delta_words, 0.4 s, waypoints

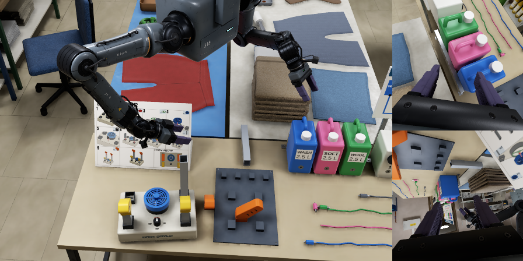R -46 1239 1262, 76 54 36, -43 -1 90, 63. L 484 1226 1501, 50 79 -36, -59 0 -81, 70. Base. Camera 2383, 0 69 72, 100 0 0

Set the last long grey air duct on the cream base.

R right 124 down 4 away 80 tipnear 3 ccw 22 tipleft 5 close 1 L right 0 B500500500
